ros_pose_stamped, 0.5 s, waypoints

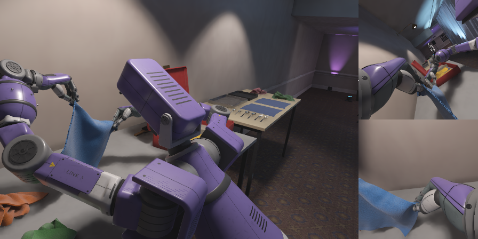R 548 -231 211, 17 78 -60, 98 -21 0, 0, tips 16 40 125, 21 52 126, 3 47 125, -13 47 121. L 574 -38 357, -8 -57 -82, 11 81 -58, 0, tips 16 -40 125, 22 -53 126, 4 -49 126, -12 -47 122. Base. Camera -120 612 604, 37 -87 -31, -91 -42 9
right_pose: {position: {x: 0.5481, y: -0.2305, z: 0.2109}, orientation: {x: -0.695, y: -0.563, z: -0.347, w: 0.282}}
right_gripper: {position: 0.0000}
right_thumb: {thumb_x: 0.0161, thumb_y: 0.0396, thumb_z: 0.1252}
right_index: {index_x: 0.0214, index_y: 0.0517, index_z: 0.1261}
right_middle: {middle_x: 0.0034, middle_y: 0.0467, middle_z: 0.1248}
right_ring: {ring_x: -0.0126, ring_y: 0.0468, ring_z: 0.1215}
left_pose: {position: {x: 0.5742, y: -0.0384, z: 0.3569}, orientation: {x: -0.066, y: -0.951, z: 0.301, w: 0.019}}
left_gripper: {position: 0.0000}
left_thumb: {thumb_x: 0.0164, thumb_y: -0.0398, thumb_z: 0.1252}
left_index: {index_x: 0.0219, index_y: -0.0534, index_z: 0.1263}
left_middle: {middle_x: 0.0039, middle_y: -0.0492, middle_z: 0.1263}
left_ring: {ring_x: -0.0122, ring_y: -0.0466, ring_z: 0.1215}
base: {forward: 0.0000, left: 0.0000, turn_left: 0.000}

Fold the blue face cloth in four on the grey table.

right_pose: {position: {x: 0.5448, y: -0.2643, z: 0.2535}, orientation: {x: -0.718, y: -0.581, z: -0.297, w: 0.242}}
right_thumb: {thumb_x: 0.0219, thumb_y: 0.0871, thumb_z: 0.0947}
right_index: {index_x: 0.0179, index_y: 0.0215, index_z: 0.1090}
right_middle: {middle_x: 0.0058, middle_y: 0.0343, middle_z: 0.1169}
right_ring: {ring_x: -0.0126, ring_y: 0.0470, ring_z: 0.1215}
left_pose: {position: {x: 0.5800, y: -0.0396, z: 0.3472}, orientation: {x: -0.066, y: -0.951, z: 0.300, w: 0.019}}
left_thumb: {thumb_x: 0.0225, thumb_y: -0.0874, thumb_z: 0.0946}
left_index: {index_x: 0.0186, index_y: -0.0249, index_z: 0.1104}
left_middle: {middle_x: 0.0057, middle_y: -0.0329, middle_z: 0.1164}
left_ring: {ring_x: -0.0122, ring_y: -0.0465, ring_z: 0.1216}
base: {forward: -0.0002, left: 0.0000, turn_left: 0.000}
